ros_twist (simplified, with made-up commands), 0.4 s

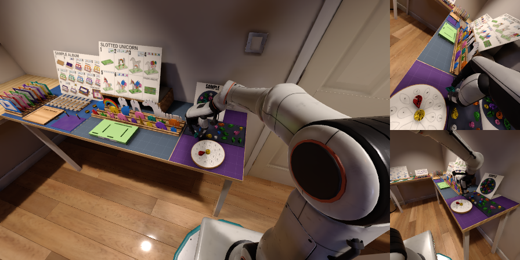R 519 298 68, 1 1 -100, 26 97 1, 7, tips 22 45 177, 23 84 178, 9 63 96, -14 58 86, -31 57 77. Camera 19 177 611, 68 17 -71, 25 -97 0

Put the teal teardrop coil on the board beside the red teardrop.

twist: {linear: {x: -0.040, y: -0.030, z: 0.001}, angular: {x: -0.01, y: -0.01, z: 0.73}}
gripper: {position: 0.000}
thumb: {thumb_x: 0.000, thumb_y: 0.000, thumb_z: 0.000}
index: {index_x: 0.000, index_y: 0.000, index_z: 0.000}
middle: {middle_x: 0.000, middle_y: 0.000, middle_z: 0.000}
ring: {ring_x: 0.000, ring_y: 0.000, ring_z: 0.000}
little: {little_x: 0.000, little_y: 0.000, little_z: 0.000}
